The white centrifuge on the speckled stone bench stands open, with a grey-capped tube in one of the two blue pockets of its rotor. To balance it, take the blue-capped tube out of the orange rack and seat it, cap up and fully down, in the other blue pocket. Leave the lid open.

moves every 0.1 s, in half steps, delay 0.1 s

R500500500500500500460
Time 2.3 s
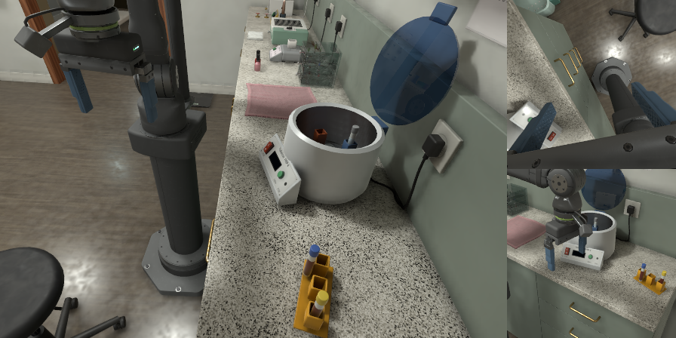C540 R448566360500600500402500517110

R514504496500500500460
R533512486500500500460
R558520477500500500460
R579526470500500500460
R591530465500500500478
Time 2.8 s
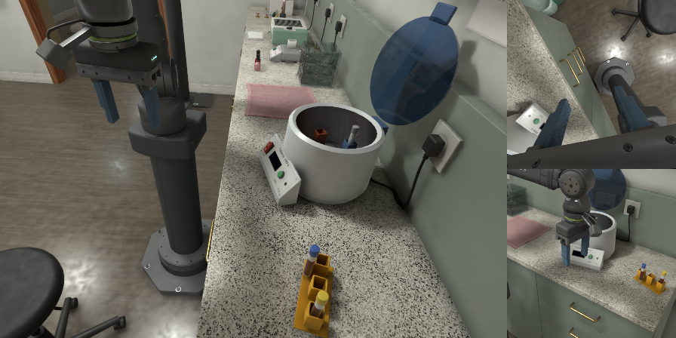C540 R459570356500600500402500517044

R596532462
R595532464
R598534463
R593532464
R596534461
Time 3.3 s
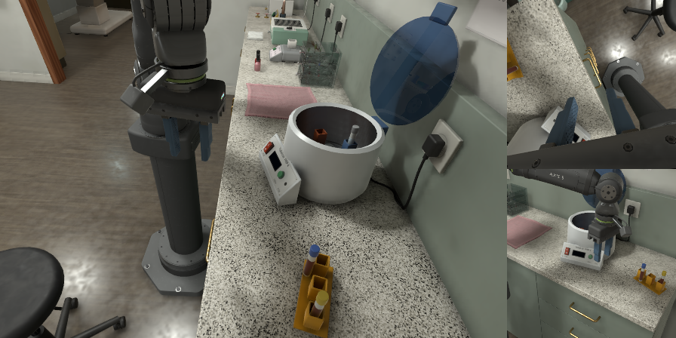C540 R485578346499600500402499517043

R593534464
R593534464
R595536464
R591538465
R593540464
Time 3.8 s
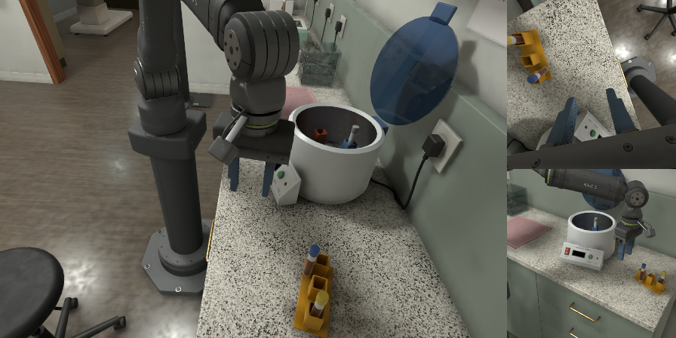C540 R508587337499600500402499517043

R593542464
R589544465
R584548467
R568548473
R547544482
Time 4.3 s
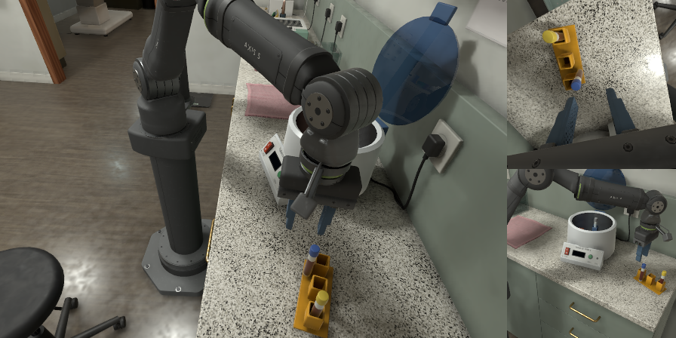C540 R532599328499600500402499517043

R524528490
R509512496
hold
hold
R499502502
R498514501
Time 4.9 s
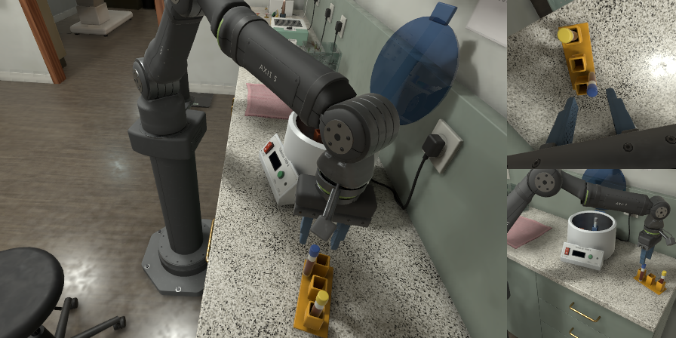C540 R536604326500600500402500517043

R498530501
R498542501
R499546502
R500540500
R500532500
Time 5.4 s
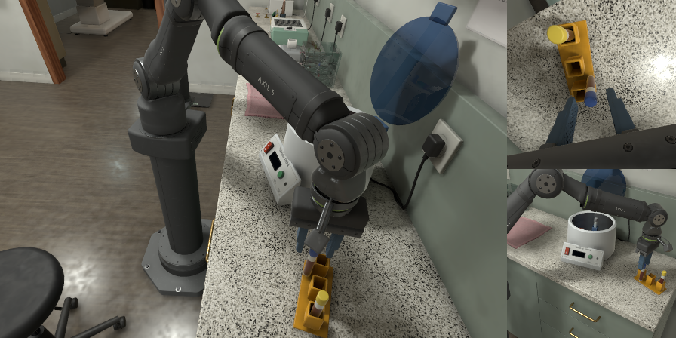C540 R536613326500600500402500517043

R500520500
hold
hold
R500500500500500500467
hold
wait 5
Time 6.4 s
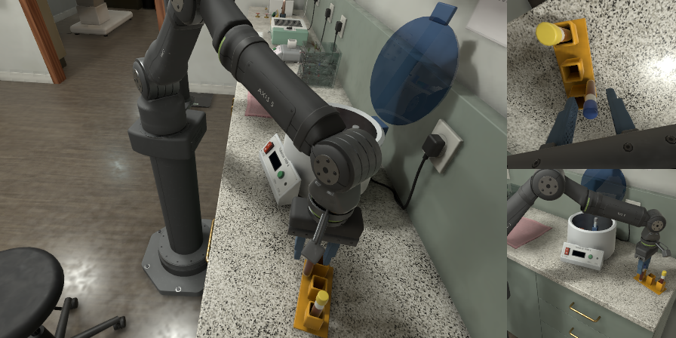C540 R536617326500600500402500517043

hold
hold
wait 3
R500484500
R500466500
R500448500
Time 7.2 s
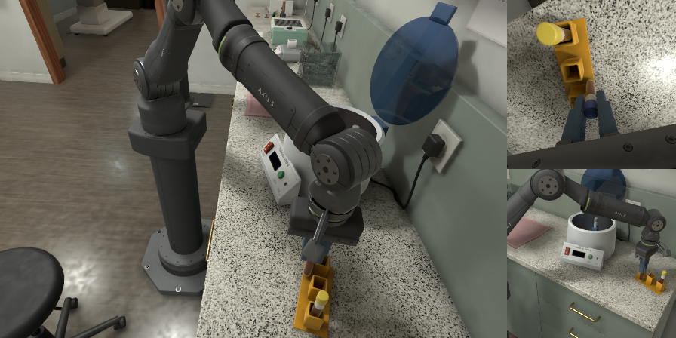C540 R536616326500600500402500517017

R500442500
R500444500
R500458500
R500476500
hold
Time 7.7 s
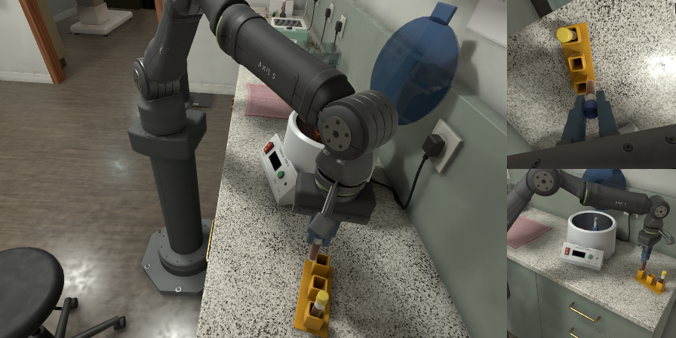C540 R536602326500600500402500517017

hold
R503480511500506500500
R503456526500512500500
R506432545500518500500
R504426559500522500500
